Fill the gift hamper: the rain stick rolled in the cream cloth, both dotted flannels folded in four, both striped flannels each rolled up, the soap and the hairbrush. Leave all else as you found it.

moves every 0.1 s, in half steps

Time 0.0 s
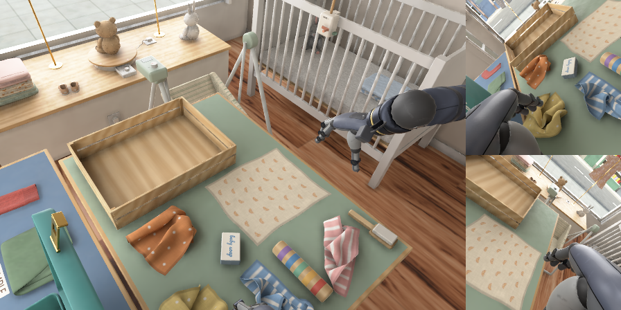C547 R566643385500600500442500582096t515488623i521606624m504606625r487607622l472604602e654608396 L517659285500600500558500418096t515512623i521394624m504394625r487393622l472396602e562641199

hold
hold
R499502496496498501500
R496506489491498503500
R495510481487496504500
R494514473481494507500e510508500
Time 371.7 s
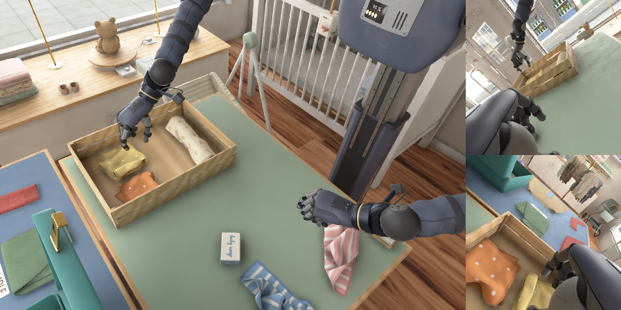C547 R431671418490599492428487431030t515516624i515578625m506544574r490541566l479539560e484585501 L552674361469593521576537447030t515485625i515422626m506457574r490460566l478461559e658616343

R474490536
R481496527500498500500
R492498513
hold
hold
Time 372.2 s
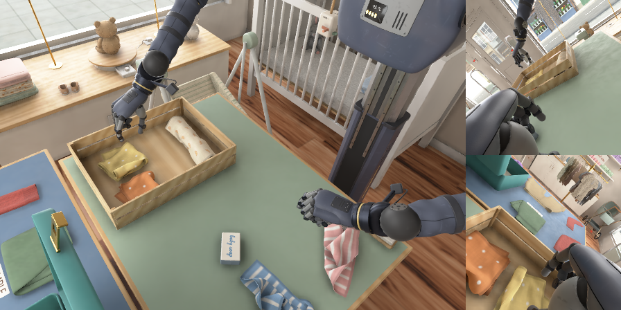C547 R426669425490599490430486430030t515516624i515578625m506544574r490541566l479539560e483582504 L552674361470593521576537447030t515485625i515422626m506457574r490460566l478461559e658616343

R500500500
Rt500502500i500498500
R500502500496504499500t500505500i500495500m500500499l500500499
R498504498494510499500t500502500i500498500m500499500
R498508498492516497500t500506500i500494500m500500499r500500499
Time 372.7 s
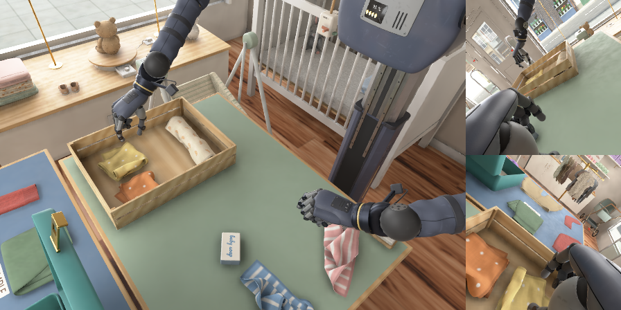C547 R426670424490599489428485432025t515519624i515574625m506543574r490541566l479539559e484584504 L552674361470593521576537447030t515485625i515422626m506457574r490460566l478461559e658616343

R498508498490520496500t500499500i500501500m500500501r500499500
R497510495488524496500
R497510495487526496500r500500501l500500501
R497510495487528496500
R496510497487528496500
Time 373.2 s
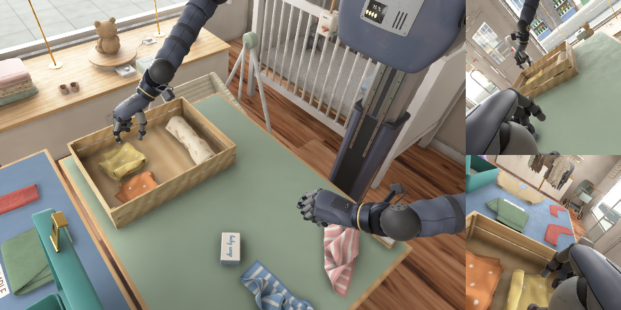C547 R425672423491598480414482452026t515518624i515575625m506543575r490540566l479539560e487592505 L552674361470593521576537447030t515485625i515422626m506457574r490460566l478461559e658616343

R497512495487528496500
R497512495486528498500
R499512496486528498500
R499512496485528495500
R497512495485528495500
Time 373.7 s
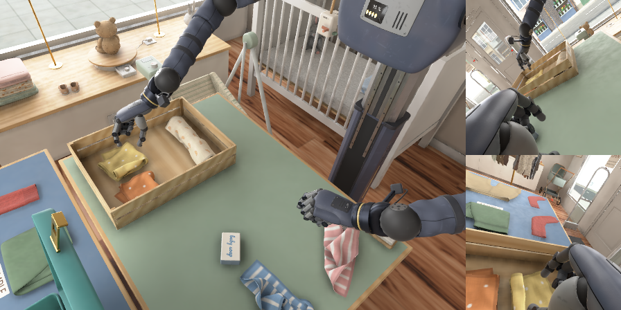C547 R424676421488594469404481480026t515518624i515575625m506543575r490540567l478539560e492601504 L552674361470593521576537447030t515485625i515422626m506457574r490460566l478461559e658616343

R497512495487528496500e510522487
R499512496487528496500
R497510495487526496500
R499512496487526496500
R499510494487528496500
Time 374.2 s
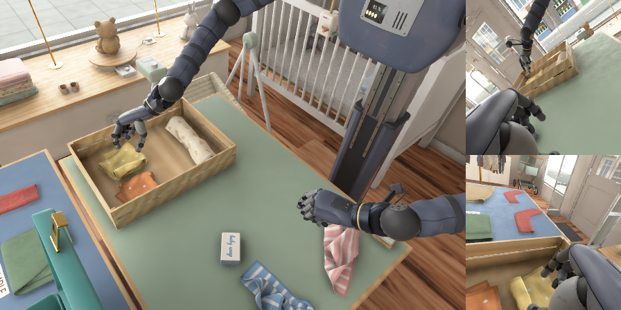C547 R424678420483590461401485507026t515518624i515575625m506543575r490540567l478539560e495607501 L552674361470593521576537447030t515485625i515422626m506457574r490460566l478461559e658616343

R499512496487528496500
R497512495487528496500
R499512496487528496500
R499512494487528496500
R499512494487528496500
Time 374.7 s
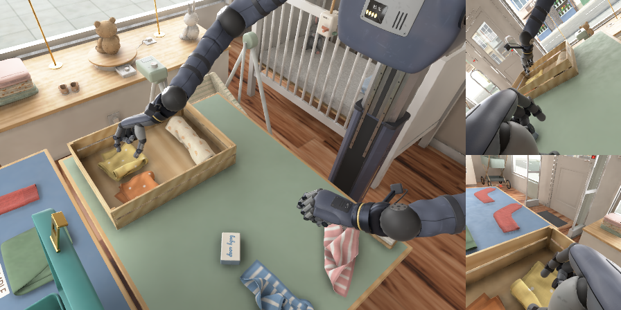C547 R423681418476586455406492534026t515518624i515575625m506543575r490540567l478539560e499613495 L552674361470593521576537447030t515485625i515422626m506457574r490460566l478461559e658616343

R499512494487526496500e508514475
R499510496488524496500e506510477
R497508495488522496500e506510477
R498508498492518497500
R501506496494514497500
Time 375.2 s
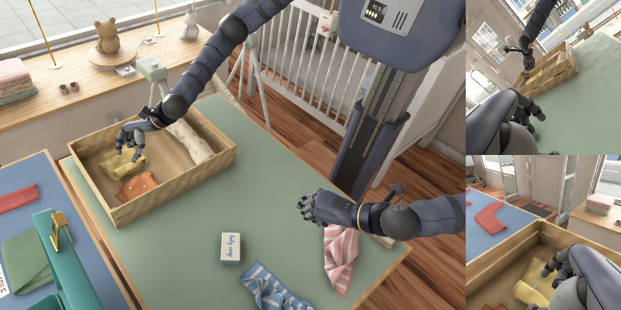C547 R422684417470582452415499552026t515518624i515575625m506543575r490540567l478539560e501617489 L552674361470593521576537447030t515485625i515422626m506457574r490460566l478461559e658616343

hold
hold
hold
R498504500
R495508495
R493514491
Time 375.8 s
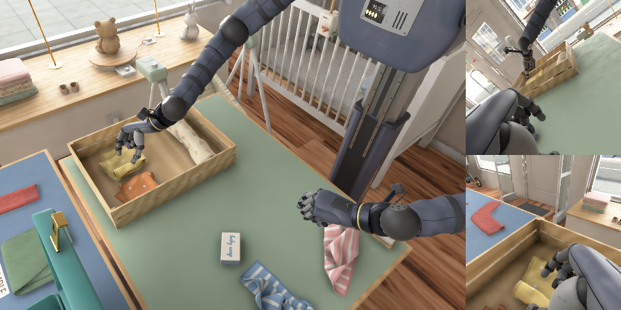C547 R422685416469582452416500554026t515518624i515575625m506543575r490540567l478539560e501617487 L552674361470593521576537447030t515485625i515422626m506457574r490460566l478461559e658616343

R491518490
R490522488
R488522488
R488524486
R488524488
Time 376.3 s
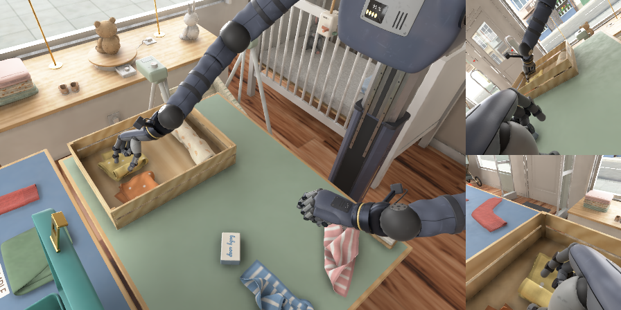C547 R419691413469582452416500554026t515518624i515575625m506543575r490540567l478539560e502618478 L552674361470593521576537447030t515485625i515422626m506457574r490460566l478461559e658616343

R488522488
R489520490
R493514491
R497510495
R496504497
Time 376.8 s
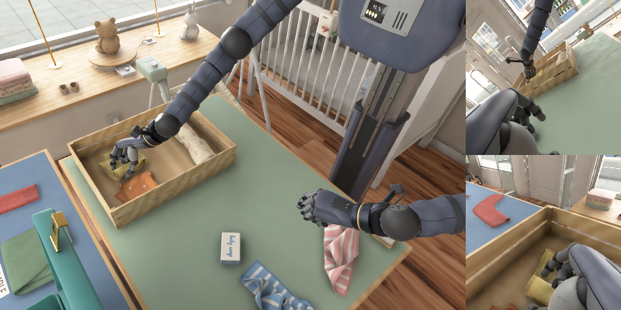C547 R416695411469582452416500554026t515518624i515575625m506543575r490540567l478539560e503617469 L552674361470593521576537447030t515485625i515422626m506457574r490460566l478461559e658616343

hold
hold
hold
Rt500505500i500496500
hold
Ri500496500
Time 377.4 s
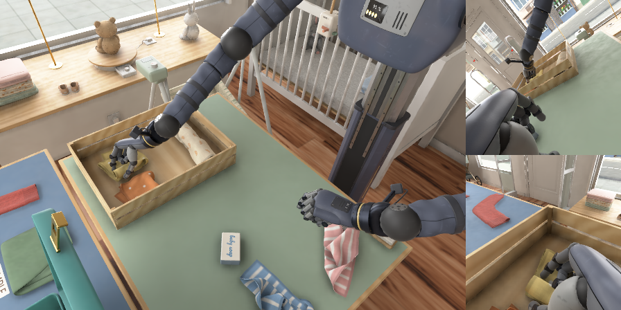C547 R416695410469582452416500554021t515522624i515572625m506543575r490540567l478539560e503617468 L552674361470593521576537447030t515485625i515422626m506457574r490460566l478461559e658616343

Rt500503500i500496500
Rt500503500i500496500
Ri500496500
Rt500503500i500496500
Rt500503500i500496500
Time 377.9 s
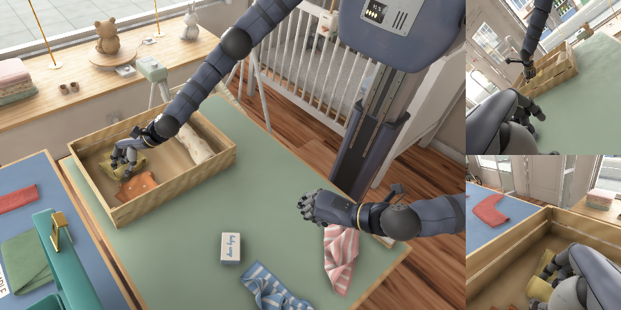C547 R416695411469582452416500554014t515526624i516566625m506543575r490540567l478539560e503617468 L552674361470593521576537447030t515485625i515422626m506457574r490460566l478461559e658616343

Ri500496500
Rt500503500i500496500
Rt500503500i500496500
Rt500503500i500496500
Rt499503500i500496500
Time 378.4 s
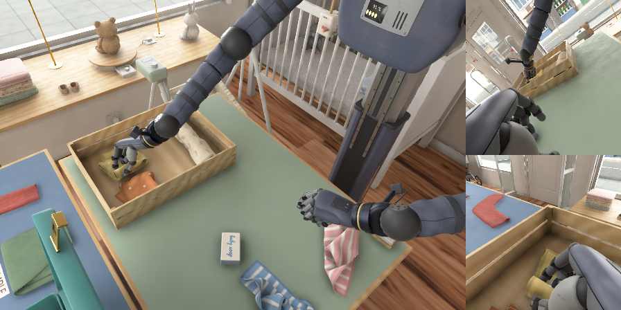C547 R416695411469582452416500554007t516530624i516560625m506543575r490540567l478539560e503617468 L552674361470593521576537447030t515485625i515422626m506457574r490460566l478461559e658616343

Rt499503500i500496500
Rt499503500i500495500
Rt500503500i500495500
Rt500504500i500495500
Ri501495500
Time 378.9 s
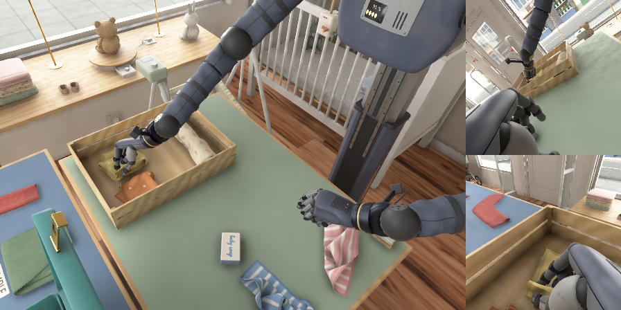C547 R416695411469582452416500554000t515535624i516554626m506543575r490540567l478539560e503617468 L552674361470593521576537447030t515485625i515422626m506457574r490460566l478461559e658616343

Rt500504500i501495499
Rt500504500i501494498
Rt500504500
Rt500505500
Rt500506500
Rt501503499i500499500
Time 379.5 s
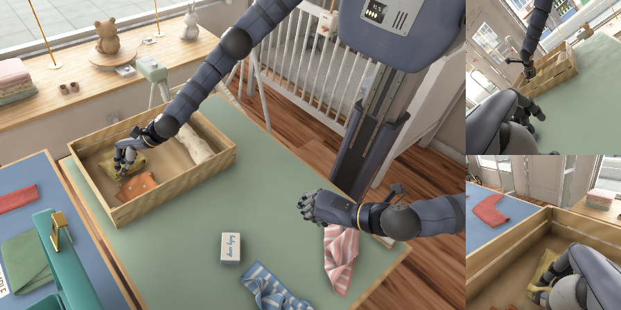C547 R416695411469582452416500554000t514537625i517552626m506543575r490540567l478539560e503617468 L552674361470593521576537447030t515485625i515422626m506457574r490460566l478461559e658616343

Rt501510496i501491497m500500498r500500498l500501499
Rt502517494i503484494m500500497r500500497l501500497
Rt503520493i504480492m500500497r500500497l501500497
Rt502520493m500500497r500500497l501501497
Rm500500497r500500497l501501497
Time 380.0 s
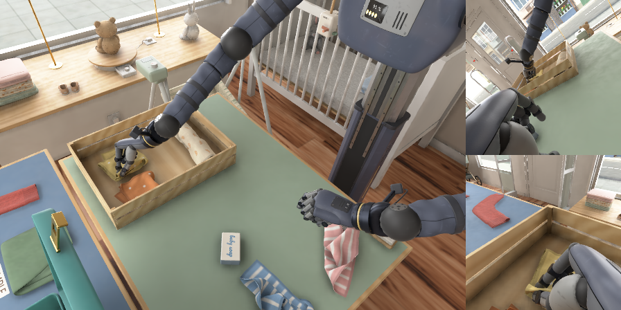C547 R416695411469582452416500554000t515537625i517551625m506544571r490540563l479539557e503617468 L552674361470593521576537447030t515485625i515422626m506457574r490460566l478461559e658616343

Rt502521492m500500497r500500497
Rm500500497r500500497l500500498
Rm500500497r500500497l500500498
Rm500500497l500500498
Rm500500497r500501498l500501498
Rm500500497
Rm500501498r499501498l500501499
Rr499501499l500501499
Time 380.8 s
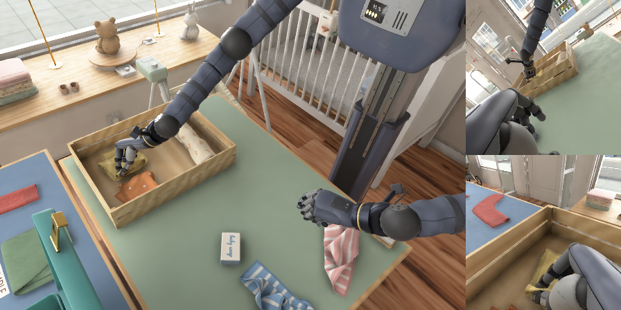C547 R416695411469582452416500554000t515537625i517551625m506544563r490541557l478541551e503617468 L552674361470593521576537447030t515485625i515422626m506457574r490460566l478461559e658616343

Rm500501499
Rr500502499
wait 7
R502492502
R501484504
R501474508
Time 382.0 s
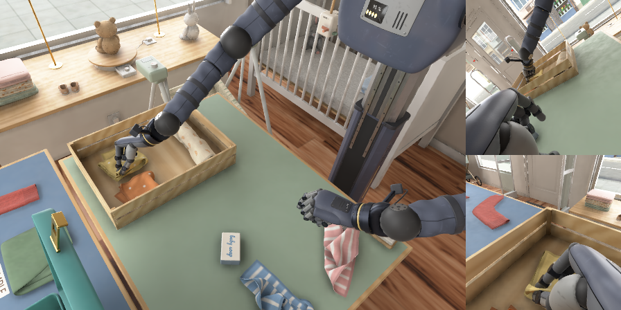C547 R416693411469582452416500554000t515537625i517551625m506545563r490543556l478542551e503617471 L552674361470593521576537447030t515485625i515422626m506457574r490460566l478461559e658616343

R502468511
R504462511
R506460513e488492549
R506458513
R510460514500498500500
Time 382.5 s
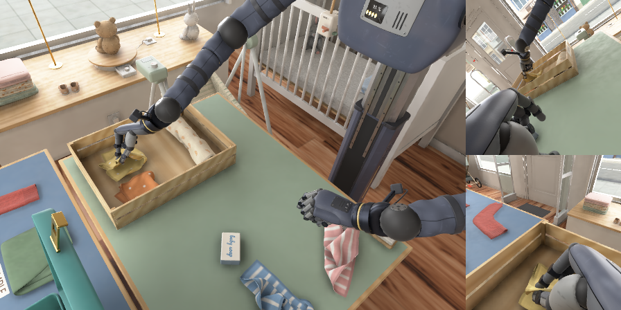C547 R418683414469582452416500554000t515537625i517551625m506545563r490543556l478542551e500616483 L552674361470593521576537447030t515485625i515422626m506457574r490460566l478461559e658616343

R512460514502496498500
R512458514505494497500
R514460514507490495500
R515462517509488495500
R515464517509488495500
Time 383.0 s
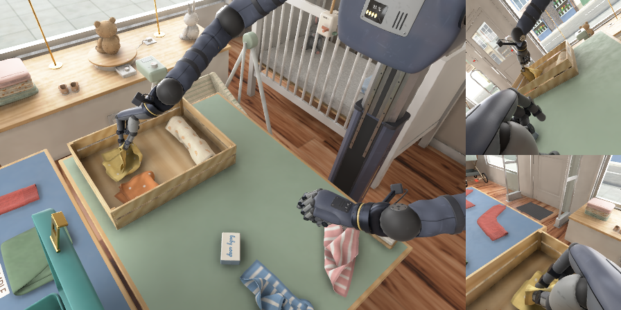C547 R422673419475586455412499547000t515537625i517551625m506545563r490543556l478542551e498613494 L552674361470593521576537447030t515485625i515422626m506457574r490460566l478461559e658616343

R514468514507488495500
R511476510507490495500e488478524
R509482508505494497500
R504490503502496498500
R502498500
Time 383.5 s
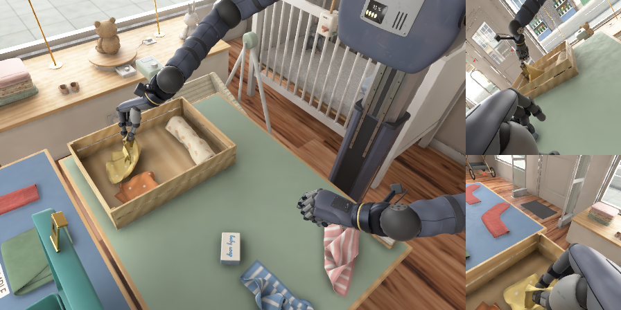C547 R424668421480588457409500542000t515537625i517551625m506545563r490543556l478542551e496608500 L552674361470593521576537447030t515485625i515422626m506457574r490460566l478461559e658616343

hold
hold
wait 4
R501486504504498501500
R501470508506494501500
R502450511508490499500
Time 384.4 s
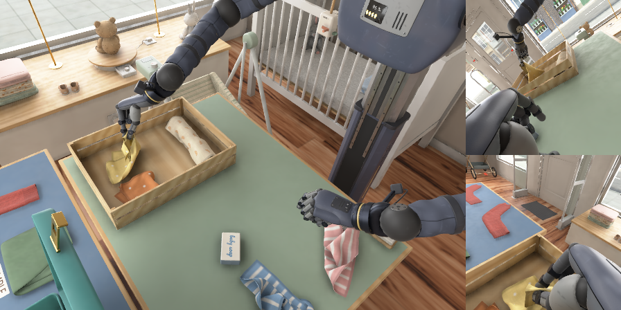C547 R424665422481589459408499540000t515537625i517551625m506545563r490543556l478542551e495607501 L552674361470593521576537447030t515485625i515422626m506457574r490460566l478461559e658616343

R506438511512488500500
R510426514514484500500
R512422514516482501500e483454532
R514420512516480503500
R516422511515478505500
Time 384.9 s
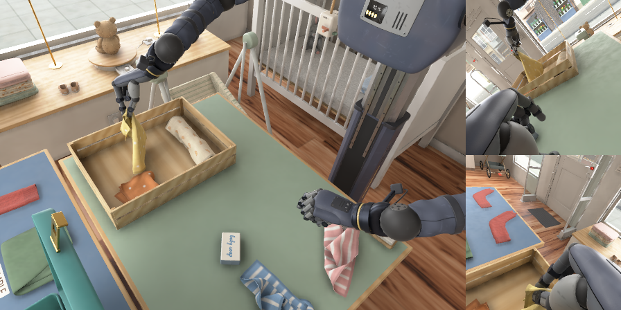C547 R427646425485594468404494525000t515537625i517551625m506545563r490543556l478542551e491597509 L552674361470593521576537447030t515485625i515422626m506457574r490460566l478461559e658616343

R521418509515476505500
R523412506515476507500
R526410502517474509500
R529408499517472509500
R533414495515472509500e493458519
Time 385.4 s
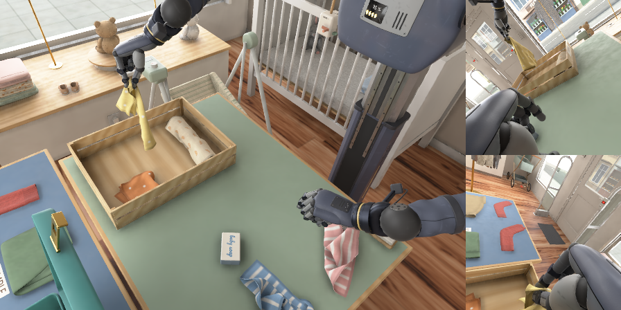C547 R433623427485597479401485501000t515537625i517551625m506545563r490543556l478542551e489587515 L552674361470593521576537447030t515485625i515422626m506457574r490460566l478461559e658616343

R538422492515472509500
R540440492513470508500
R544458491511470506500
R551476486507470505500
R560486481507470505500
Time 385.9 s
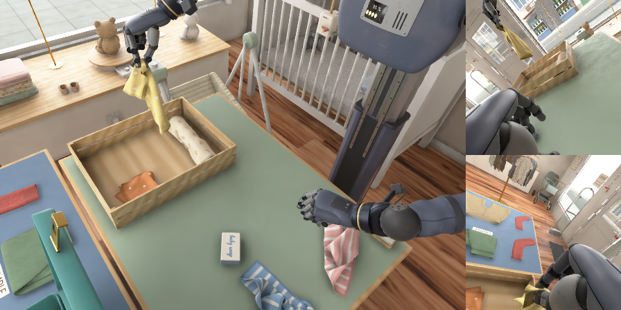C547 R445609425482597485406479473000t514537625i517551625m506545563r490543556l478542551e488580519 L552674361470593521576537447030t515485625i515422626m506457574r490460566l478461559e658616343

R571492473507470505500
R583494463505470505500
R590494456505470505500
R593496452505470505500
R593496451503470505500e487512465
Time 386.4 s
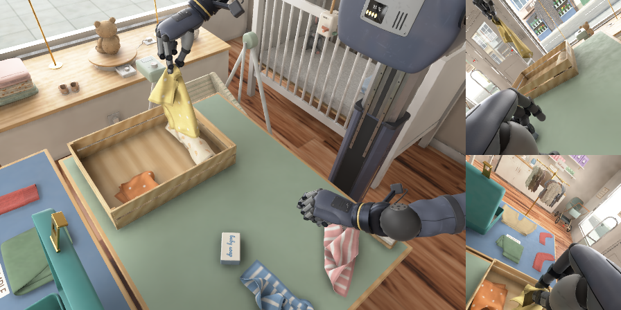C547 R464608417481597485417476450000t514537625i517551625m506545563r490543556l478542551e487582515 L552674361470593521576537447030t515485625i515422626m506457574r490460566l478461559e658616343

R591496452502470502500
R582498455502470500500
R576502456502470500500
R570508459502470500500
R565516460502472498500
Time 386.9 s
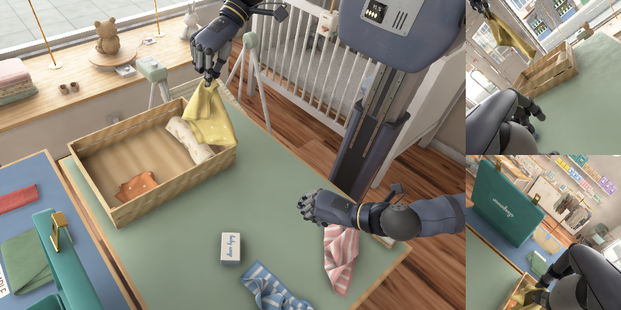C547 R488608403484597482436476427000t514537625i517551625m506545563r490543556l478542551e485586504 L552674361470593521576537447030t515485625i515422626m506457574r490460566l478461559e658616343

R563524460500472498500
R559530461500474498500
R552534466502476498500
R544532469502478498500e500516474
R534528475502484498500
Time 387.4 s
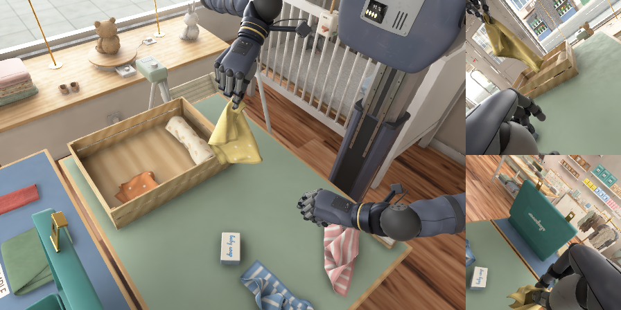C547 R504615394489598481455478414000t514537625i517551625m506545563r490543556l478542551e485593495 L552674361470593521576537447030t515485625i515422626m506457574r490460566l478461559e658616343

R523520482500488498500
R511510492
R504504499
hold
hold
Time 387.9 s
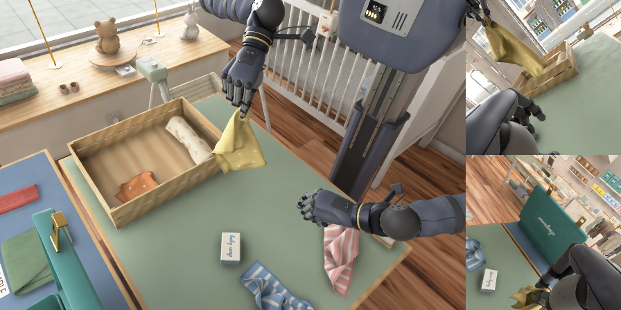C547 R507618391491598481459479411000t514537625i517551625m506545563r490543556l478542551e486594493 L552674361470593521576537447030t515485625i515422626m506457574r490460566l478461559e658616343

hold
hold
hold
hold
hold
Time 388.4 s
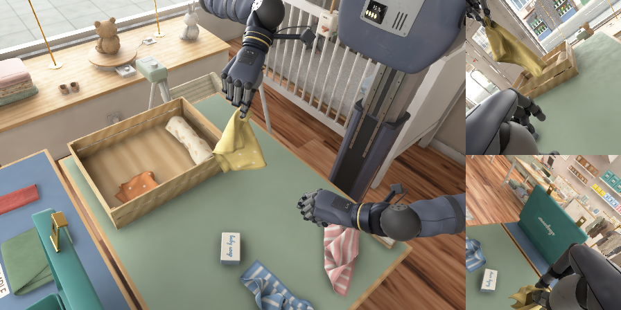C547 R507618391491598481459479411000t514537625i517551625m506545563r490543556l478542551e486594494 L552674361470593521576537447030t515485625i515422626m506457574r490460566l478461559e658616343

hold
hold
hold
hold
hold
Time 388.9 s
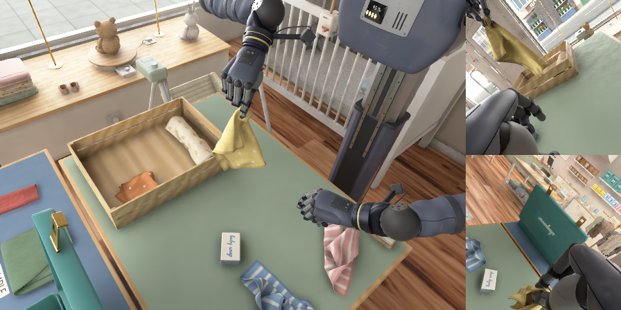C547 R507618391491598481459479411000t514537625i517551625m506545563r490543556l478542551e486594494 L552674361470593521576537447030t515485625i515422626m506457574r490460566l478461559e658616343

hold
hold
hold
hold
hold
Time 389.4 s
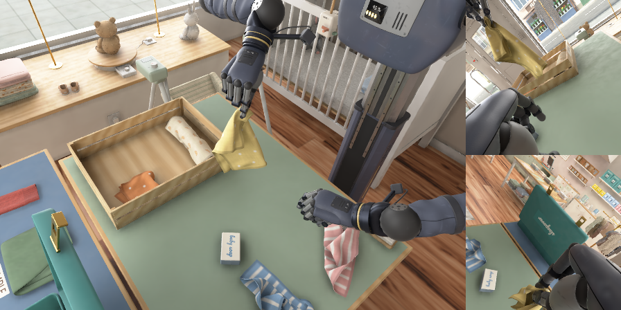C547 R507618391491598481459479411000t514537625i517551625m506545563r490543556l478542551e486594494 L552674361470593521576537447030t515485625i515422626m506457574r490460566l478461559e658616343

hold
hold
hold
R500498500500496500500 L496498501504496499500t500498500i500502500
R500498502500490500500 L491498503509494497500t500495500i500506500
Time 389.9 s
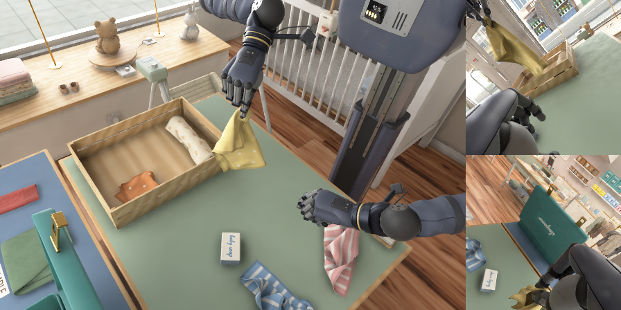C547 R507618391491598481460479411000t514537625i517551625m506545563r490543556l478542551e486594494 L552674361470593522577537448030t515484625i515422626m506457574r490460566l478461559e658616343

R500496502500484500500 L485496504513492496500t500495500
R500496502500480500500 L481492503515490496500i500503499
R498496502500478500500 L477492502517488495500t501491498i501509498m500500499r500500498l501500499
R498496502500476500500 L475492504521486495500t500498499i500504499m500499500r500500499l501500500
R500494502500474500500 L473492506521486493500t500493499i500508499m500500498r500500498l501500499
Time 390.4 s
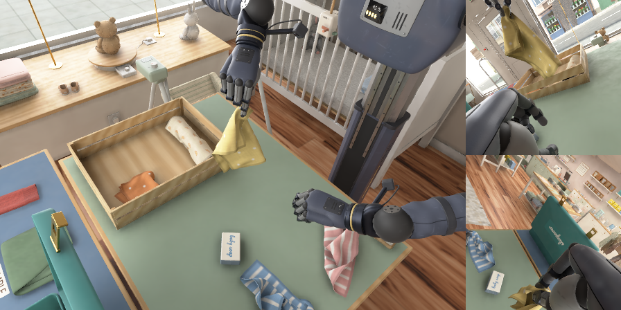C547 R507617392495598480477479405000t514538625i517551625m506545563r490543556l478542551e485590499 L547672363471590533583541462016t516475623i516432624m506457573r490460565l479461559e655619344

R501494504500474500500 L475492506521484493500t499503501i499496501m500500501r500500501l500500501
R499496504500474500500 L475490506521484493500
R500496502500474500500 L475492506521486495500
R500496502500474500500 L475492504521486495500t500502500
R500496502500474498500 L475492504521486493500i500499500
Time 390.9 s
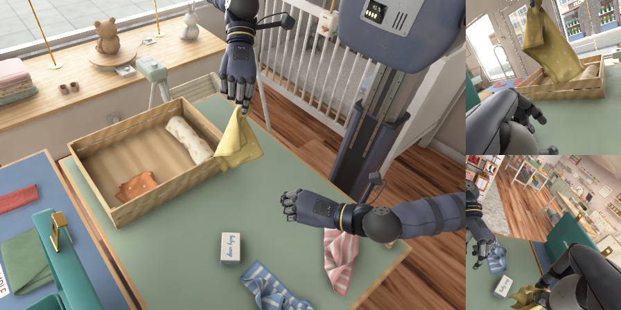C547 R507616392499598479500479402000t514538625i517551625m506545563r490543556l478542551e484586502 L540670365470583546589542482020t515478624i515428625m506457574r490460566l478461560e650621345

R500494502500474498500 L475492504521486493500
R500494502500474500500 L475492506521484495500
R500496502500474500500 L475492506521484495500
R500496502500474500500 L475492506521486493500
R500496502500474500500 L475492506523486494500
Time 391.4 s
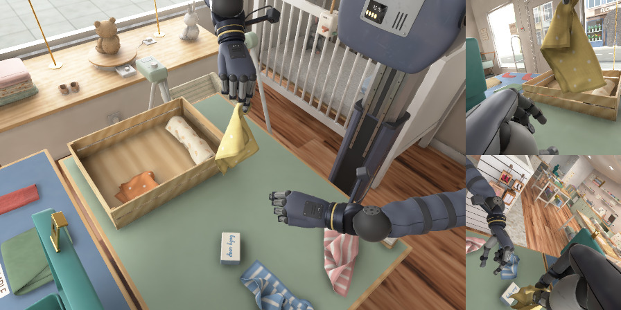C547 R507615393505598480523479405000t514538625i517551625m506545563r490543556l478542551e483583503 L533668367467575558592538502021t515479624i515428625m506457574r490460566l478461560e646624347

R500494502500474500500e496492497 L477494506523486494500
R500494502500474500500 L477494506521484493500
R500496502500474500500 L475492506521484495500
R500498502500474500500 L475492506521486495500
R500496502500474500500 L477492506521486493500e486502498
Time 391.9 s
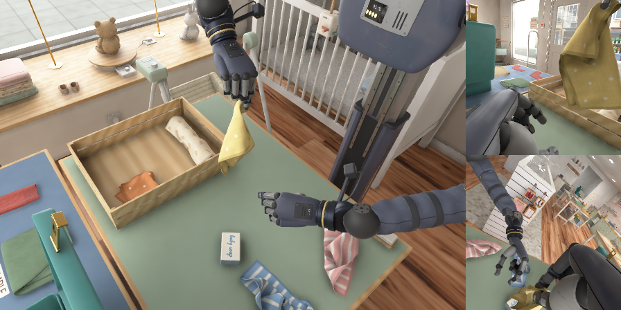C547 R507614393509598481543479412000t514538625i517551625m506545563r490543556l478542551e482582500 L527665368463564567592532521021t515479624i515428625m506457574r490460566l478461560e642626349

R500494502500472500500 L477492506521486493500e487500496
R500496502500474500500 L477492506521486493500
R500496500500474500500 L477494506521486495500
R500496502500474500500 L475492506521484495500
R500494502500474500500 L474492508521484493500
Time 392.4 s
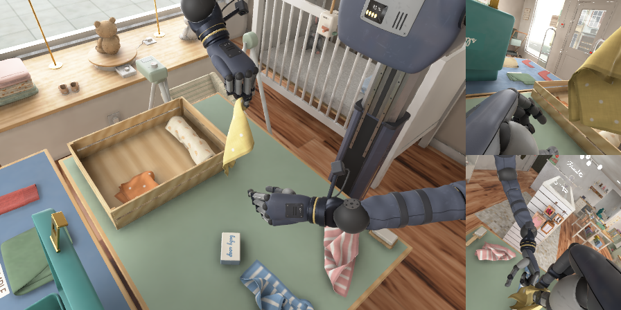C547 R507613394514598484565479427000t514538625i517551625m506545563r490543556l478542551e482584495 L519663370456551574590520540021t515479624i515428625m506457574r490460566l478461560e639626349

R500494502500474500500 L477492506521486493500
R500496502500474500500 L477494506521486493500
R502496500500474500500 L477494506521486493500
R502496500502476500500 L478494509519486495500
R500496502502480500500e496492477 L481494507517488497500
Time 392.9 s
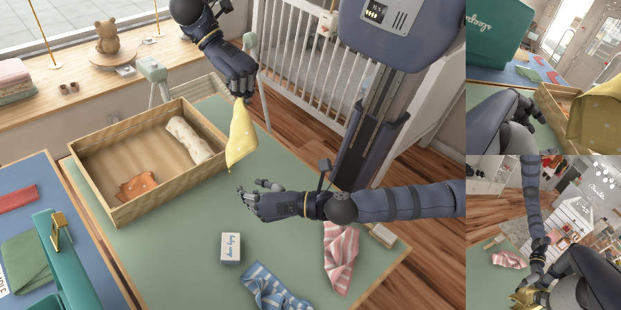C547 R507612394517598487579479443000t513538625i517551625m506545563r490543556l478542551e481584488 L513661372450540576585507552021t515479624i515428625m506457574r490460566l478461560e635626349

R500498502500484500500 L485496506515490496500
R500498502500488500500 L489496502511494498500
L494498501504496499500
R500498500500498500500
hold
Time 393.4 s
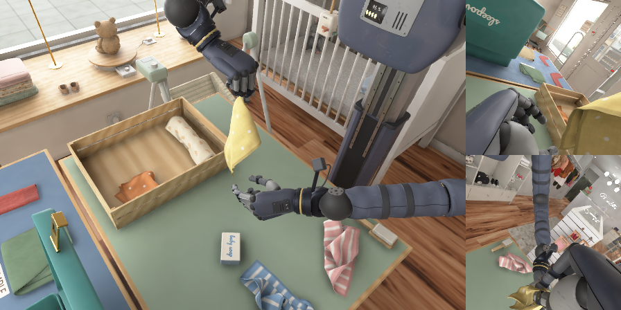C547 R507611395518598490585479452000t513538625i517551625m506545563r490543556l478542551e481583485 L510660373445534576581500558021t515479624i515428625m506457574r490460566l478461560e633626348

L502500500
hold
hold
hold
hold
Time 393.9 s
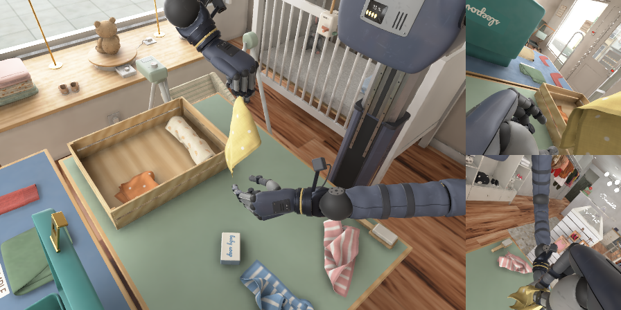C547 R507611395518598490585479452000t513538625i517551625m506545563r490543556l478542551e481583485 L510660373445534576581500558021t515479624i515428625m506457574r490460566l478461560e633626348

hold
hold
hold
hold
hold
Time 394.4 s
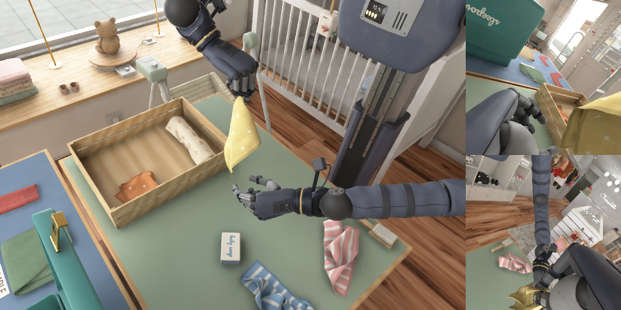C547 R507611395518598490585479452000t513538625i517551625m506545563r490543556l478542551e481583485 L510660373445534576581500558021t515479624i515428625m506457574r490460566l478461560e633626348

hold
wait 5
L498502500504504501500t500498500i500502500
L494506499510508500500t501492499i501507499m500500498r500500499l500500499
L492510501518512501500t500497500i500502500m500499500r500501500l501500500
L490510500520514501500t501491498i501508498m500500499r500500498l501500499
